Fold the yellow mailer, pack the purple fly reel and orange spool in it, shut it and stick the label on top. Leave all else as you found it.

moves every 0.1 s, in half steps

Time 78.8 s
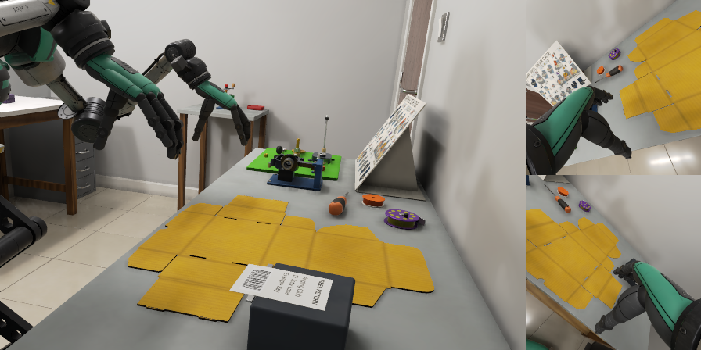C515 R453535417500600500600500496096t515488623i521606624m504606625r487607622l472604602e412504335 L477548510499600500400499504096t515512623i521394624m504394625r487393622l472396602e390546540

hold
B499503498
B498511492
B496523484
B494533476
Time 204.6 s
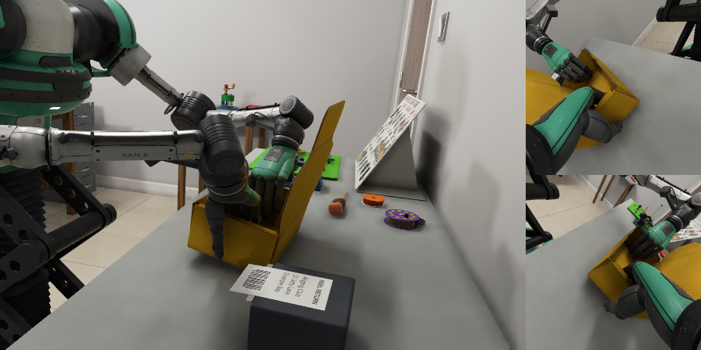C515 R487573417501600503515497599024t515527624i521567626m504566625r488567622l472568609e408523365 L505574468502600503548497588016t518465622i522432625m504436624r488440621l472436609e457537539

R497440500496512501500t500501500i500499500r500498500l500499501 L498434501497492503500t497506502i499502500m500497501r500495501l500497500
R498446501496510501500i500497500m500499500r500499500 L500440500497490503500t497502501m500499501r500499501l500501500
R500454500496510501500t500503500i500498500m500497500r500498500l500498500 L500448500498490501500t498494499i499506499m500501500l500501500
R499464498497510503500t500505499i500496499m500499500r500495500l500495500 L501460502500490500500t501480493i499512496m500505498
R499470498496510501500t501513497i500492498m500497499 L500470503502490499500t502478492i499514496m500506498
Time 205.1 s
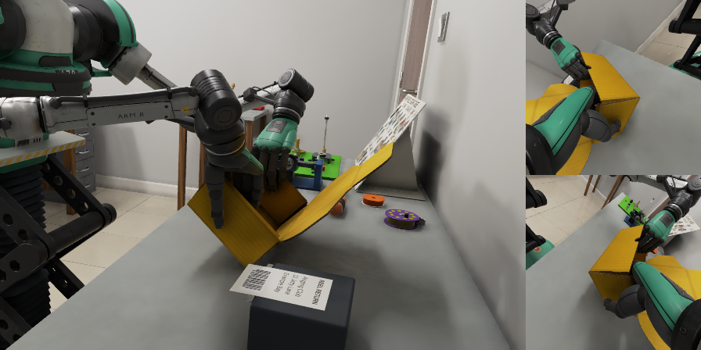C515 R487561417499600499524501597019t516531624i521565625m504565625r488563622l472565609e408519363 L505561468501600502540498592007t516459621i521437624m504438624r488438622l473436609e458534541

R497480500494510502500t502524491i500486495m500494497l500496500 L498480501504490499500t504473486i499518493m500507497
R497488500494510502500t502525490i500486495m500493497r500498500 L500486500506492498500t503478488m500507497
R499492498494508502500t503525488i499485494m500493497 L502490499506492498500t504478489i500518494m500510497r500506498l500502500
R499492498496508501500t503525487i499483493m500493498r500495498 L502492499506490498500
R499494498496506501500t503526487i499481493m501492498r501494498l500498500 Lt504477488i500518493m500511496l500503500
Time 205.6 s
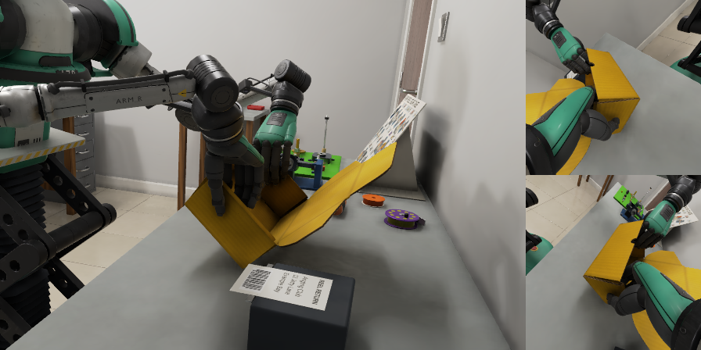C515 R487558417498600494532506594004t516542621i521561624m504561624r487561622l472562609e408517362 L505558468502600507533493594003t515457621i521439624m504439624r487438622l472438609e459533542

Rt504526486m501491497l500497500 Lt504475487i499518493m501511496l500503500
Ri499480493 Lm501512496r501506498
R499502498500500500500t504528485i498480492m500490496l500497500
R499502498499500498500t503525487i498482493m500491497r500494498 L501500504499500498500t504477489i499516494m500510496l501503499
R498506501498498488500t502519492i498486495m500493498r500495498 L501506507491498489500t503483493i499512496m500508497r500505498
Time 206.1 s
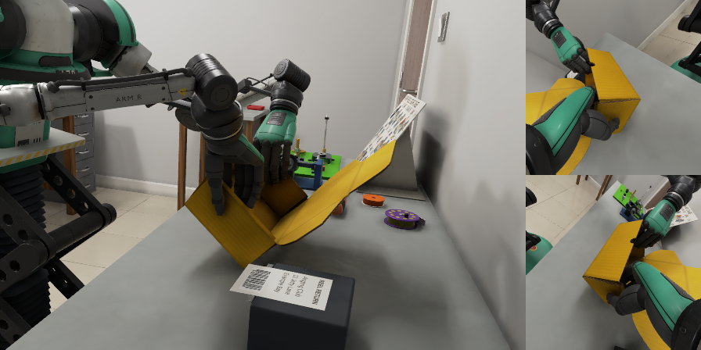C515 R487557417499600494532506594004t516541622i521560625m504561624r488561622l472558609e408517362 L505558468503600505533494594003t515458621i521440624m504439625r488439622l473439609e459533542

R501514504496496477500t502514494i499488496m500494498r500496498e476500487 L499516511485498479500t503487495i499509497m500507497r500504498l500502500
R504522507494494468500t501512496i499490497m500495499r500496499 L500524516480496473500t502490497i499507498l500501500
R505524509493494464500t501510496i499491497m500496499r500497499 L501528517477496470500t502492497m500506498r500503499
R505526506494496465500t501508497m500497499r500498499 L503534516475498471500t502493498i500506498m500505498r500502499
R507526505494496468500t501507497i499492497r500497499 L504534515477498473500t502494498i500505498
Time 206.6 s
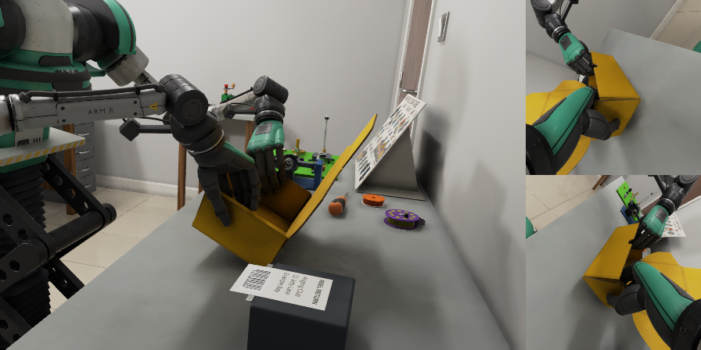C515 R489563419527596490529502596005t516540622i521560625m504561625r487561622l472558609e400518359 L506565471527595487531504595005t515459622i521440625m504439625r487439621l473439610e448541553

R505524503494494471500t501506498 L506530513481498477500t502495499i500504499
R503520503496496477500i500493498r500497499 L505526512486498480500t502496499
R494522502498498486500t501505499 L496522508491498487500m500504498r500502499
R486524502m500497499 L491522508t501495499m500505498
R483526501 L488520508r500501500
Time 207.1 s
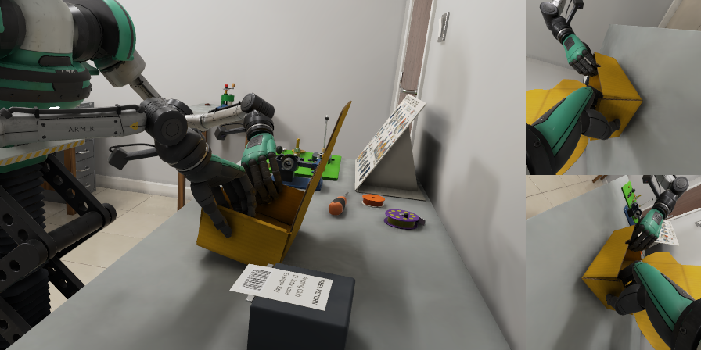C515 R489568421541591489526500596006t516540623i521560625m504561625r487560622l472558609e395521358 L505571472538590479531509595005t515460623i521440625m504440625r487439621l473438610e439545560

R483526501 L490522506
R486528499t501506498r501499500l501499500 L491522505m500506498l499501500
R489526496 L494520505t502494498
R492518496
Rl500498499 L500506503
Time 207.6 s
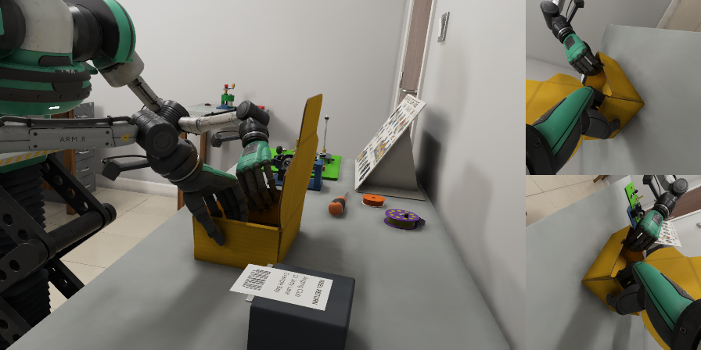C515 R486572422542590489526500596005t515540623i521560625m504560625r488561622l472559610e393522357 L503575473538590479531509595005t515460623i521440625m504440625r487439622l472438610e437546561

Ll499502500
hold
Lm500506497
L503508503498500501500l500503499
L503514503
L503518503498500501500
L503522503500500503500
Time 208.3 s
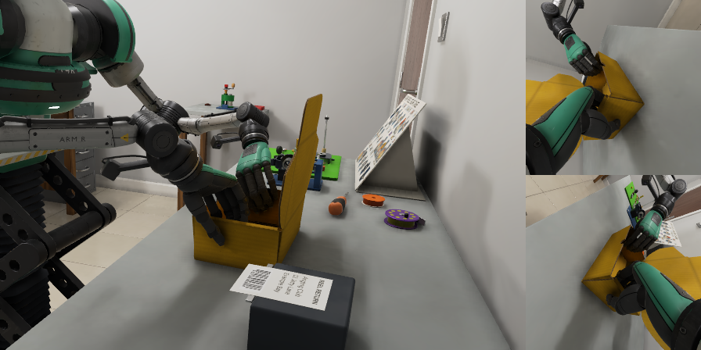C515 R486572422542590489526500596005t515540623i521560625m504561625r488561622l472560609e393522357 L503576473538589477532511594005t515460623i521440625m504441624r487439622l472439609e436547561

L503526503498500504500
L503530503
L503528503500500503500
L500526503500500503500l502502500
Rt503506498m501497499l501498500 L500522503
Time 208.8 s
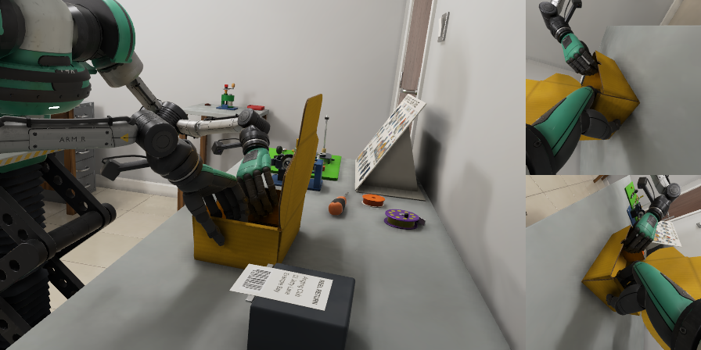C515 R486572422542590489526500596005t515540623i521560625m504561625r488561622l472560609e393522357 L504579473537589475532512594005t515460623i521440625m504441624r487439622l471439609e435548561

hold
hold
L500518503
L501522502
L501524502
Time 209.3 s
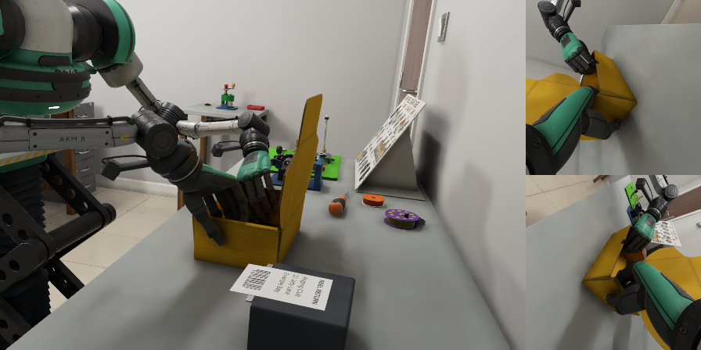C515 R486572422542590489526500596005t516540623i521560625m504561625r488561622l472560610e393522357 L504580472537589475532513594005t515461623i521440625m504441624r487439622l472439610e435548561

L500526503501500502500
R499510496 L500528503
L500530503t501492497i500504499m501503500
L501530502
hold
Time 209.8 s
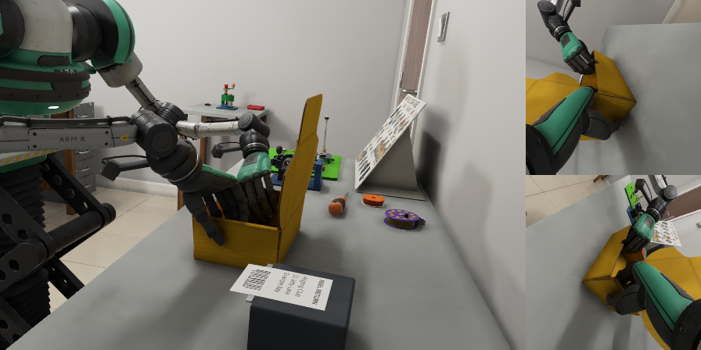C515 R486572422542590489526500596005t516540623i521560625m504561625r488561622l472560610e393522357 L503581472537590475532513594005t514461623i521441625m504440625r487439622l472439610e435548560

hold
hold
L501530502
L501534502
L500538503
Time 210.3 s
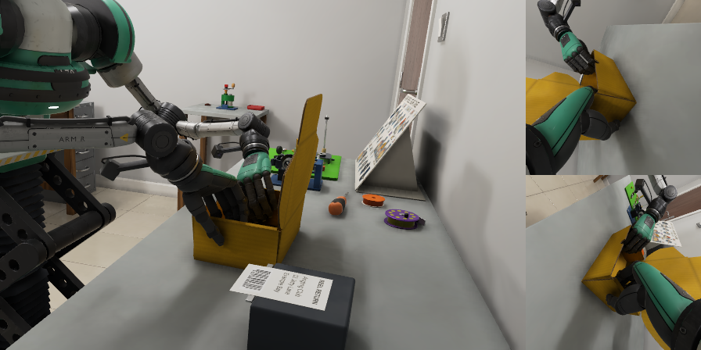C515 R486572422542590489526500596005t516540623i521560625m504561625r488561622l472560610e393522357 L503581472537590475532513594005t514461623i521441625m504440625r487439622l472439610e435548560

L500540503
Rt504506498m500496499l501497499
L503540503
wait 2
R502508499t501503499i500497499m500498499r500499500l501499500 L501536502t504484494i499509497m500506498r500503499l501503499
R503504500t499500500i500499500m501500500r500501500l500500501 L500532503t505472486i499516494m500509496r501504499l501504499
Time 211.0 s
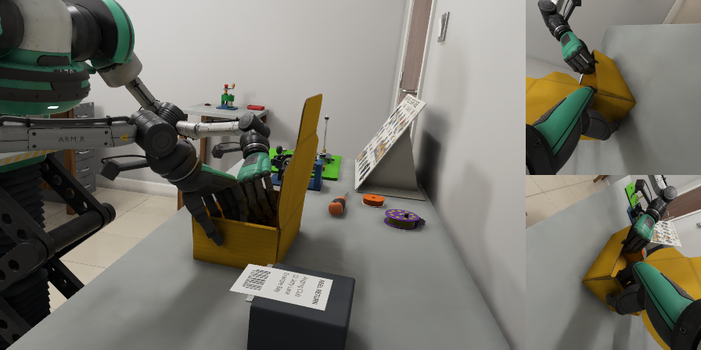C515 R486572422541590489526500596006t516539623i521560625m504560625r488561622l472559609e393522357 L503581472536590475532514594005t513460623i521441625m504440625r487439621l472439610e435548560

R507488499503500513500t500499500i500501500m500501500l500501500 L500530503t506468482i499518492m500510495r501505498
R512472498506500526500t500499500i500502500m500502500r500502500l500502500 L500526503
R515460496509502529500t500498500i500502500m500502500r500503500l500502500 Lt506468483
R513460497509502529500t500501500i500499500m500499500r500500499l499500500 Lm501510496
R512466498506500526500t500496500i500503500m500503500r500504500l500504500
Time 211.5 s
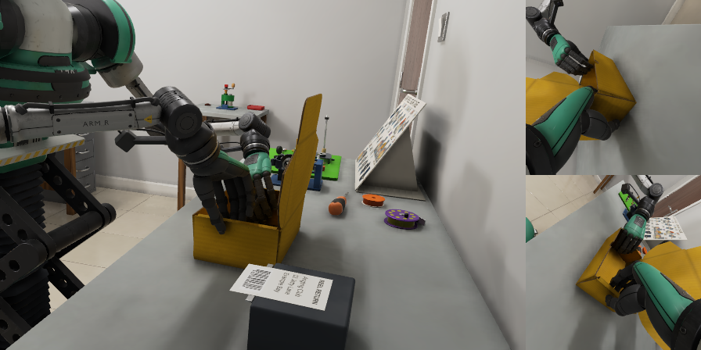C515 R487565421523597493527500596010t516537623i521562626m505563625r488563622l472561610e400520359 L503581473536590475532513594003t513459622i521442625m504441625r488440621l472439610e435548560

R512470498505500525500t500497500i500501500m500501500r500501500
R510478497502500521500t500496500i500501500m500501500l500505499
R510482497500502518500t499499501i500497500m499497500r500497500l500498499
R509488498499502514500t500501500i500497499m499499500r500496500
R506492498498500513500t501512497i500493498m500497499r500494500l500495500
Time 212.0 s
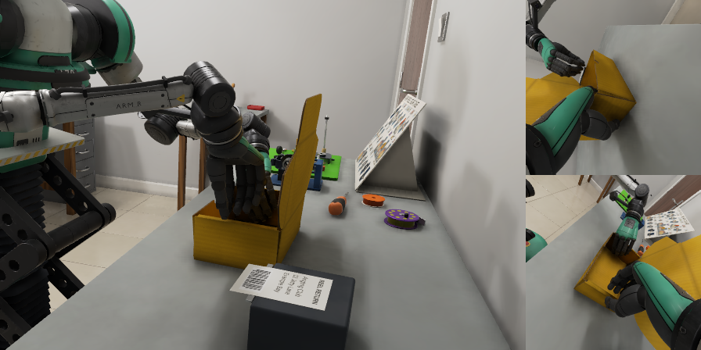C515 R489559421505600495528503596012t515534624i521561625m504562625r488562622l472563609e408518363 L503581473536590475532513594003t513459622i521442625m504441625r488440621l472439610e435548560

R506494498498500513500t500502500i500496500m500496500
R506496498496500511500t499500501r500496500l500497500
R506498498498500507500t499497502i500499501m500496501
Rt500505499i500497499m500499500
Rt502520492i499489496m500495498
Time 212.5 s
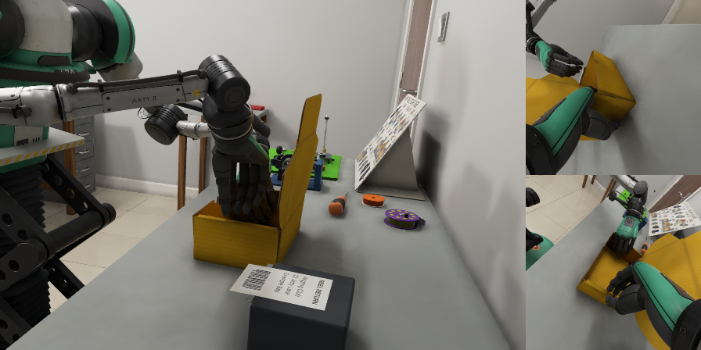C515 R489558420498600493527507596004t515538624i521557625m504557625r488557622l472559609e412517365 L503581472536590475532513594003t513459622i521442625m504441625r488440621l472439610e435548560

Rt500502499i500498499m500499499
Rt501507498i500496499m500497499
Rt500498501i500499500m500500501
R503504500
R506504500t500493502i500502501m500502501
R506504500t500494502
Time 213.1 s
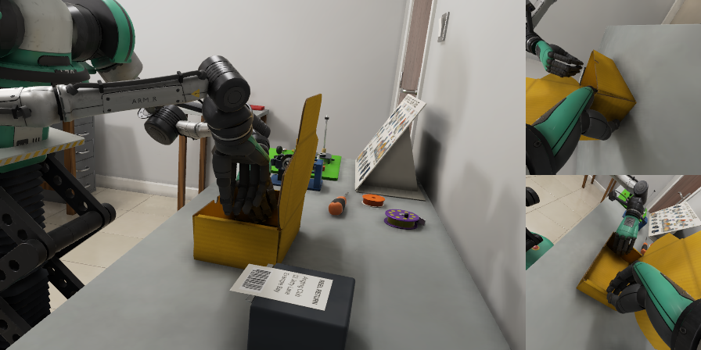C515 R489558420498600493527507596000t515542623i521555625m504555625r488557622l472559609e412517365 L503581473536590475532513594003t513459622i521442625m504441625r488440621l472439610e435548560

hold
hold
R503512500t500504500i500495500m500495500r500495500l500496500
R503520500t500505500e499500498
R504522499t500505500i500494500m500495500r500495500l500495500
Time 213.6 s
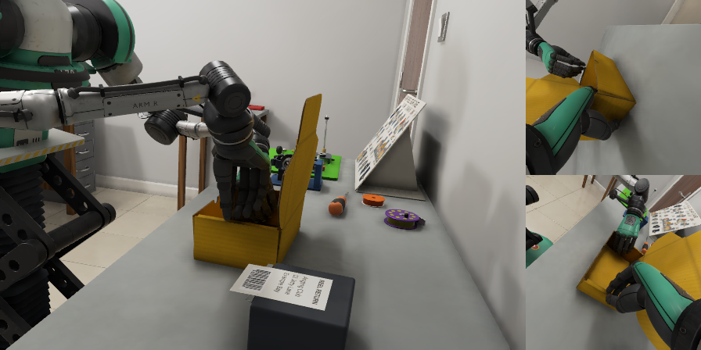C515 R489560420498600494527507596000t515540624i521553626m504553625r488554622l472556609e412517365 L503581472536590475532513594003t513459622i521442625m504441625r488440621l472439610e435548560

R504518499t500505499i500496499m500499500
R503518500t502517493i499490496m500496498l500498500
R502524499t501511496i499495498m500497499
R502530496t501505499i500498500m500499500
R502534496t502503499i500499500
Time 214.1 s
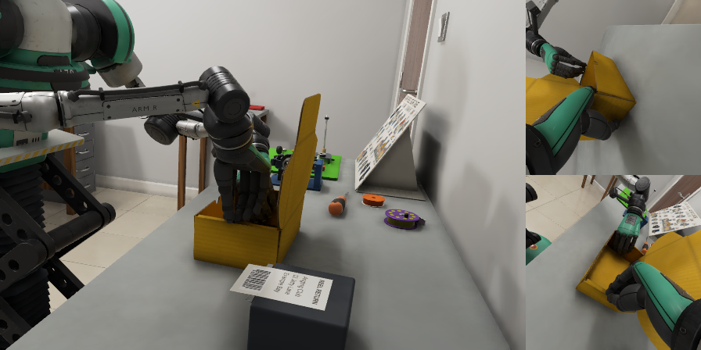C515 R490561421499600494527506596000t513541624i521548625m504550625r488551622l472553609e412518365 L503581473536590475532513594003t513459622i521442625m504441625r488440621l472439610e435548560

R502534493
Rt501505498i500502500
R501534492
Rt501506498
L501524502t505475488i499513495m500508497r500503499l501503499
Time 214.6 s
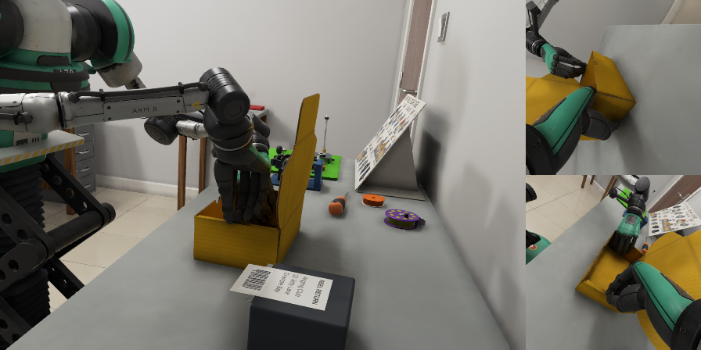C515 R490561421499600495527505596000t513540624i521548624m504549624r488551622l472553609e412518365 L503581473536590475532513594003t513459622i521441625m504441625r488440621l472439610e435548560

Ri501502501 L500510500t501491497i500505499m500503499r500501500l500501500
L500492497t500501500i500499500m500499500r500499500l500499500
Rt501505498 L499460496505498503500t500501500m500499500r500499500l500499500
L499428496511496509500t500501499i500498499m500498499r500498500l500498500
Ri501505502 L499416498514494514500t500501500i500498500m500498500r500498500l500498500
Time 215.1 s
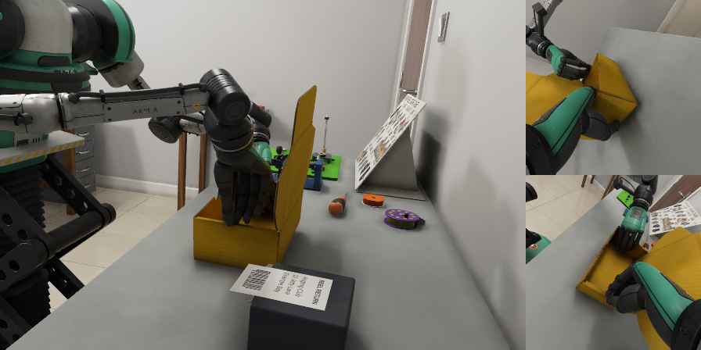C515 R490562420499600494527506596000t513538624i521544623m504547623r488551622l472553609e412518365 L502573472533592480531510595008t513462623i521439625m504439625r488438622l471436610e439546560

Rt503520492i500499499m500499500 L500416500514492517500t500501500i500498500m500498500r500498500l500498500
Rt506534484i499492496m500496498 L500420500511488519500t501510500i500491500m500493500r500493500l500495499
Rt507540478i498488493m501494496 L500422500508482522500t502507500i500494500m500498500r500497500l500497499
Rt507537479 L500424497505476522500t504510500i500491500m500495500r500495500l500496499
Rt506532481i496487493 L499428493504470520500t504507500i500496500l500497499
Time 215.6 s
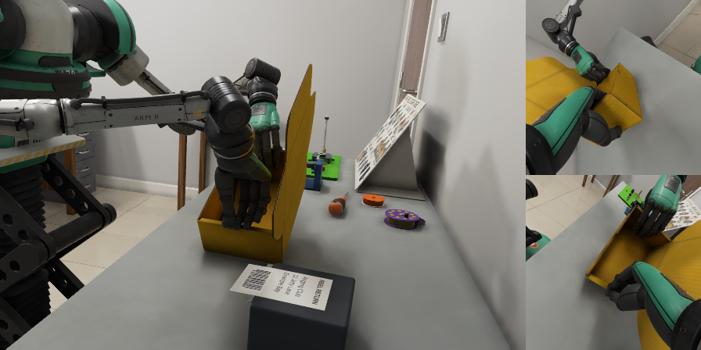C515 R490565420498600493527507596000t514549621i522546623m505550624r488551622l472553609e412519365 L501553472519598494517503598028t513476624i521431625m504434625r488433622l473428609e450538555

Rt506529483i497485493 L499432483500466516500t504504500i500499500m500497500
Ri498484492 L501434476499464511500t501501501i500502501m500498500l500499500
Rt505526485i499486493m499490496 L505438472498464507500t499498501l500501501
Rt504518490i500490496m499493498 L508440469497464505500l500502501
Rt503510494i501495498m499496499 L508440469497462503500i500501500
